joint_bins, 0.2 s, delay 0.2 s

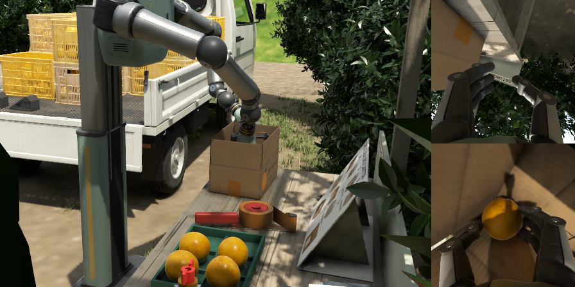R joints 76 2 -122 74 -37 13 -140, 434 109 68, -22 37 -90, 53 -73 -42, 69, tips 0 -44 144, 23 35 147, 0 42 147, -23 36 147. L joints 48 74 -122 104 41 1 -13, 456 329 127, 77 -44 -46, 39 90 -22, 32, tips 0 25 144, 23 -23 146, 0 -24 147, -23 -24 146. Torso joints 864. Base. Camera 891 -1725 683, -28 92 -28, 95 30 3

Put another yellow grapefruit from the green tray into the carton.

139 135 132 141 123 129 132 146 128 127 128 128 130 128 128 129 128 128 129 128 128 128 128 128 128 128 128 65 128 128 128 128 128 128 128 128 128 128 128 128 128 128 128 128
